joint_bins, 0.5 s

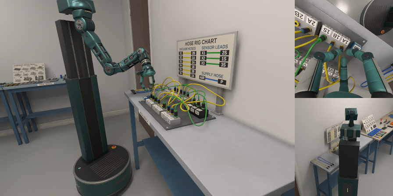R joints -24 23 96 -31 -90 -134, 523 136 988, 3 2 -100, -87 50 -2, 17, tips 0 -17 152, 14 8 153, -14 8 152. Torso joints 789. Base. Camera 1156 -603 1230, -63 71 -30, 76 65 -6

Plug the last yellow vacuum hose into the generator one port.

132 113 207 133 102 110 32 128 128 128 128 127 128 129 127 127 128 128 128 128
